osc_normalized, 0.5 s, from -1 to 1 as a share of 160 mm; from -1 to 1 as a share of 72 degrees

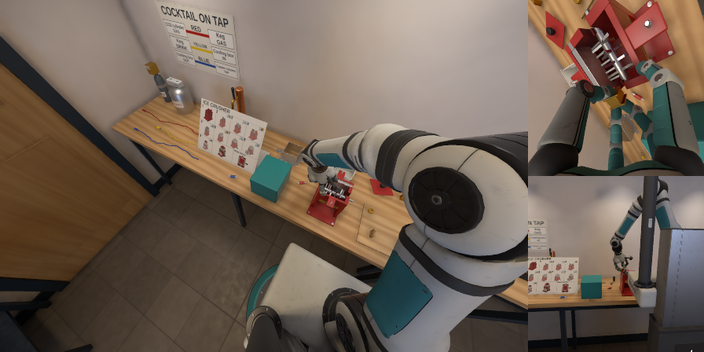R 491 203 193, 36 -24 -90, 1 97 -26, 15, tips 0 -19 146, 58 -19 152, 7 12 144, -8 12 144, -55 -17 151. Base. Camera 2 223 840, 48 28 -83, 50 -87 0

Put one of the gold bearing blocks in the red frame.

[0.000, -0.002, -0.066, -0.002, 0.000, -0.008, 1.00, 0.000, 0.000, 0.000, 0.154, -0.047, -0.029, 0.000, 0.000, 0.000, 0.000, 0.000, 0.000, -0.148, -0.049, -0.023, 0.000, 0.000, 0.000]
